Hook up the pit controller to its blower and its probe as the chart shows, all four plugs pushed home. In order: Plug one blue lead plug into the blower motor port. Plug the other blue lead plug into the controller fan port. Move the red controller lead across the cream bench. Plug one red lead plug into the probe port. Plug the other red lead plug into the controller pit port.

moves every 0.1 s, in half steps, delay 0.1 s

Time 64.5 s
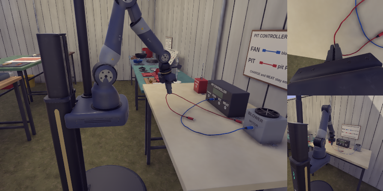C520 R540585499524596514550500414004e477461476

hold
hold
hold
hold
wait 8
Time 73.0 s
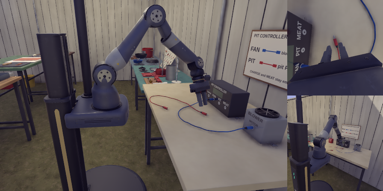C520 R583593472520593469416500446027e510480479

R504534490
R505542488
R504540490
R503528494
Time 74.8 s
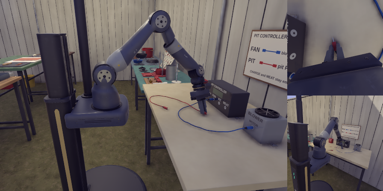C520 R584603470520593469416500446012e516486479

R496448553501484501500
R497456567503476503500
R496466580504468504500
R493476593504460504500
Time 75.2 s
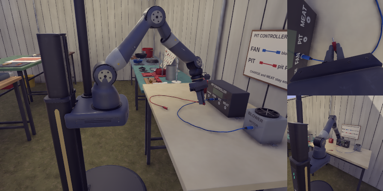C520 R584593482522593472423500436012e510481482

R492488600503458503500
R492494605503458500500
R493498607503458500500
R492500608503456500500
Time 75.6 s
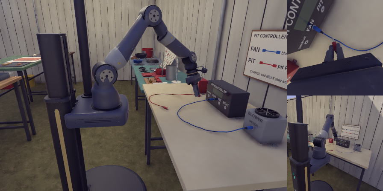C520 R583590501527594481443499418012e506479490

R492502608503456497500
R493504604501458496500
R498506605501458496500
R506506604500460494500
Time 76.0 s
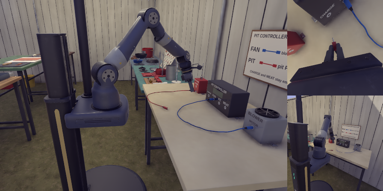C520 R582590528533594493477501403012e504482499

R514508596500464494500
R520510582500470494500
R525512562501478496500
R527510545501486496500
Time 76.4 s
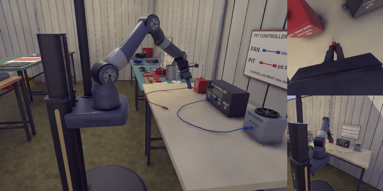C520 R585592549538593501504500400012e506489508

R520506526
R513504512
R506502503
hold
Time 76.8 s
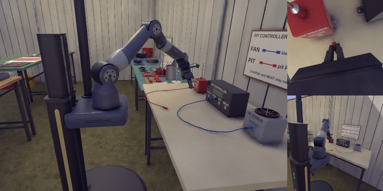C520 R590595556539592504510500401012e509494511

hold
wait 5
R500498508500498500500
R502498518
R501500523
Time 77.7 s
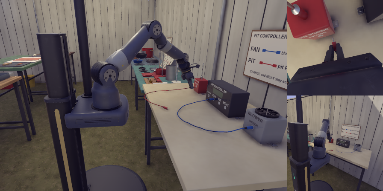C520 R590595557539592504510500401012e509495512

R500500524
R501498523500498500500
R501498520
R502498515
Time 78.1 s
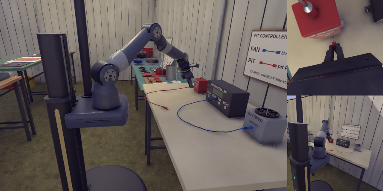C520 R591595562539592504511500401012e510498515

R503498511
R503498505
R504498501
R507498498
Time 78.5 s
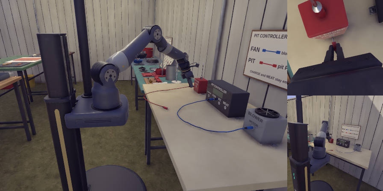C520 R592595566539592504512500401012e510501516

R510498498
R513498501
R513496501
R514496499500500500500
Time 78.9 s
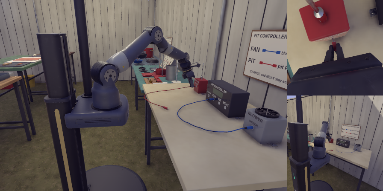C520 R594595566538592504511500401012e512503516

R517496499
R518496500
R520496502
R523496502
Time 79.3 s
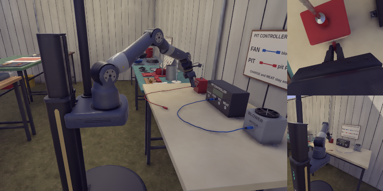C520 R596595566537593504511499401012e513505517

R517496502
hold
R517498502
hold
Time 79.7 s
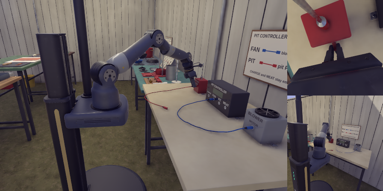C520 R597595566536593503511499401012e514507517

hold
R511498499
R504498498
R499498499
R496496499
hold
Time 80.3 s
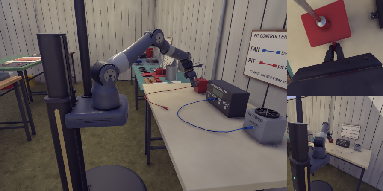C520 R597595566537593504511500401012e513505517

R497496497
hold
hold
R496496499500500500515
hold
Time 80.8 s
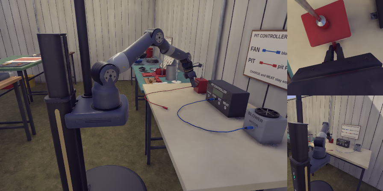C520 R597595566538592504511500401013e513505517

hold
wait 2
R498498496
hold
hold
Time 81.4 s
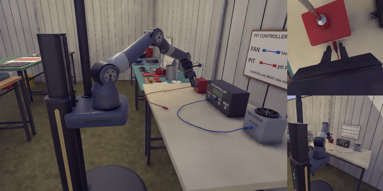C520 R596595566538592504512500401027e513505517

R499498499
R494492497
R487484496
R475472489
R459462474500502500500
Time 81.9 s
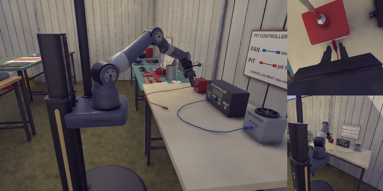C520 R595594566538592504512500401027e512503516

R445462456501508501500
R434470436503514503500
R430482422502522504500
R427492414500532506500
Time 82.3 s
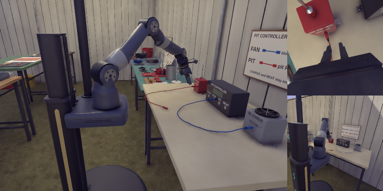C520 R584587557537593503506501400027e504489510

R427498411500536506500
R428502409500538506500
R430502408500540506500
R431502409500540506500
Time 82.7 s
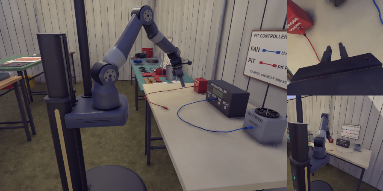C520 R568586538534594495480502402027e496477502

R431502409499540504500
R433502410497540503500
R433504410499540501500
R430506408497540500500
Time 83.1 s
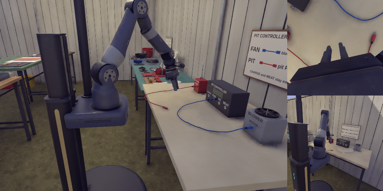C520 R553587519528595486452501412027e488469494

R434510415497538500500
R437514420497536500500
R446518431499530499500
R459518447497522497500
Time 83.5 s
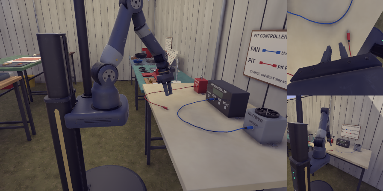C520 R538589500523595477429500430027e482465488

R471516461497514500500
R482512476
R489508485500502500500
hold
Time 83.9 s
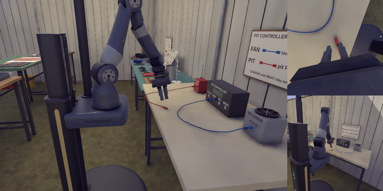C520 R531592492521594473421500438027e482464486

hold
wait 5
R501500499
hold
hold
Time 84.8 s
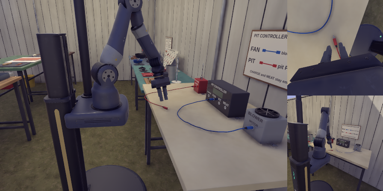C520 R531593491521594473421500439027e482464486

hold
R501508496
R504520493500498500500
R506534490
R508544491500498500500
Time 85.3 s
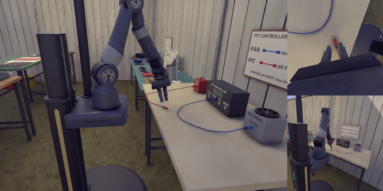C520 R531596490521594473421500438027e484465487

R507540493
R503528494
R501518496
R500512497
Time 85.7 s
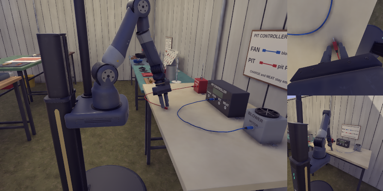C520 R533604489521594473422500438027e492470490

hold
hold
R500504497500500500473
hold
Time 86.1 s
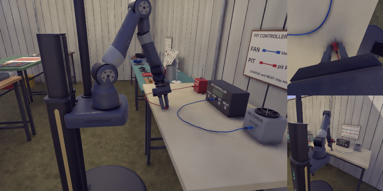C520 R533605489521594473422500438026e493471490

hold
hold
hold
hold
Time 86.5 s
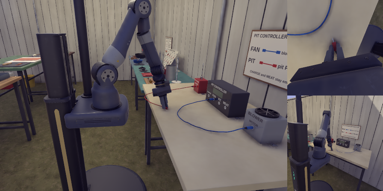C520 R533605489521594474422500437012e493471490

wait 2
R504492498
R510478498
R522460496500494500500
R538446496501488501500
R554448497503478503500
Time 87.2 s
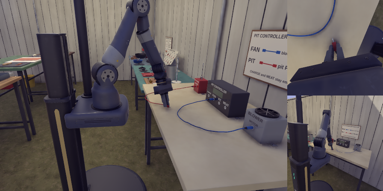C520 R535602489521594474422500437012e490468487

R571460496503468503500
R585472495501458501500
R593484495501450501500
R596494495501448501500
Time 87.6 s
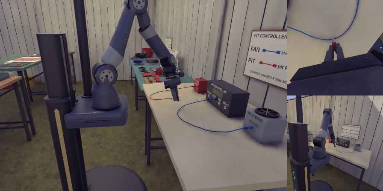C520 R551591488525595481440500420012e489467482

R598500496501448499500
R598504496501446496500
R598506496500446494500
R593508497498452493500
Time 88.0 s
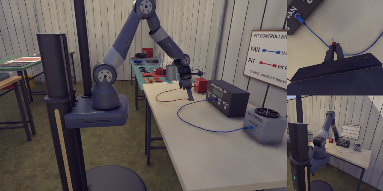C520 R573591486530595493476501403012e499472478

R589512499498460493500
R576514498500470494500
R558512498501480496500
R538508499500490497500
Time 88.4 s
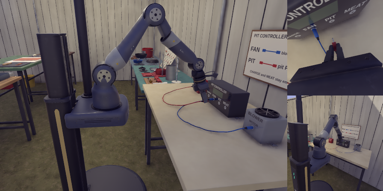C520 R592594486534594502506500400012e511480476

R521506500
hold
hold
hold
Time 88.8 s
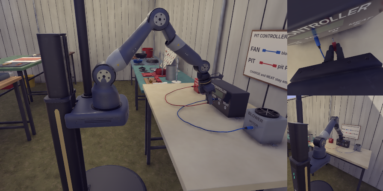C520 R598596486535593504510500401012e514484476

hold
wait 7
R505496491
R512496484
R515498484
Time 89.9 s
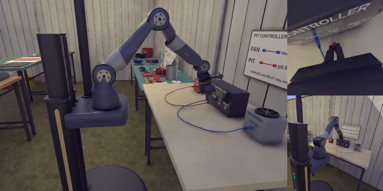C520 R599595485535593504510500401012e515484475

R515498489
R515498495
R513498498
R513498501
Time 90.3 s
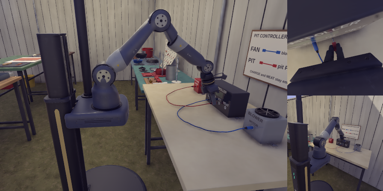C520 R602595483535593504510500401012e516486474

R511498502
R516496501
R517496502
R517496502
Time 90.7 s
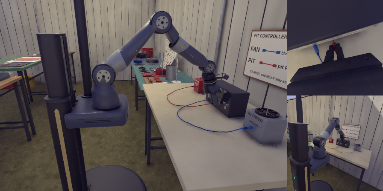C520 R604596483534594504510500401012e518487474

R520496502
R523496502
R520496502
hold
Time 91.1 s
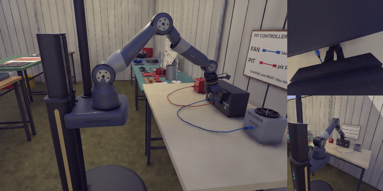C520 R606595484533594503511500401012e519489474

R517496502501500493500
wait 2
R510496501
R503496500
R499496499
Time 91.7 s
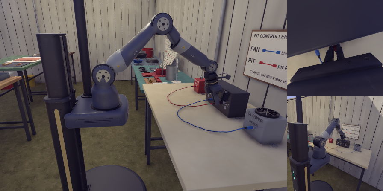C520 R606595483534594504511500401012e519489474

R496496499
R496496499
hold
hold
R496496499500500500515
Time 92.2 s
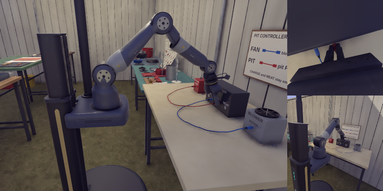C520 R606596483535593504511500401012e518488474

hold
hold
hold
hold
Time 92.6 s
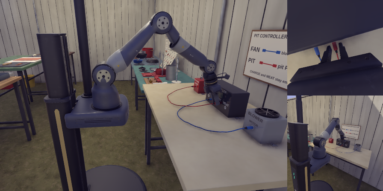C520 R606595483535593504511500401027e518488474

hold
R493488499
R484476497
R471456496
R459442495
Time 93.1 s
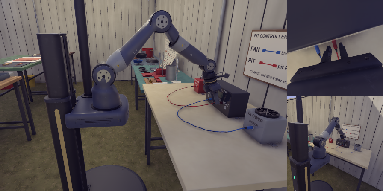C520 R604593483536593504511500401027e516486474

R443432492
R431432490
R430438491
R433448491
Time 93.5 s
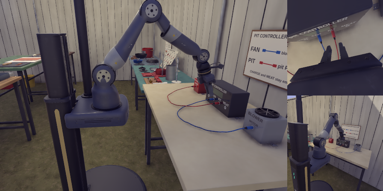C520 R595581482536593504511500401027e503474473

R444460493
R457468494
R470478495
R481486497
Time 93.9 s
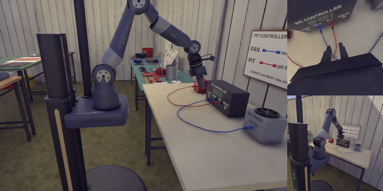C520 R581569481536593504511500401027e490466471

R491494498
R496498499
hold
hold
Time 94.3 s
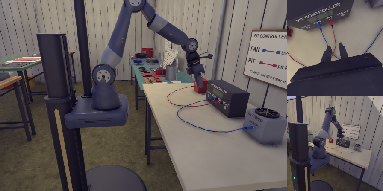C520 R578568480536593504511500401027e488464471

hold
hold
hold
hold
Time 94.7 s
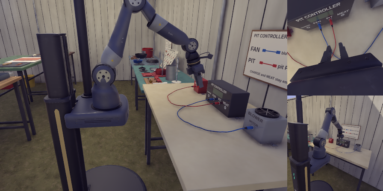C520 R578568480535593504511500401027e488464471

hold
hold
hold
hold
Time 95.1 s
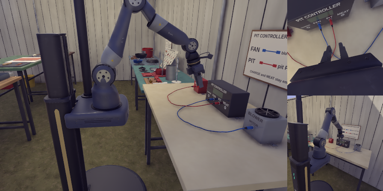C520 R578568480535593504511500401027e488464471

done
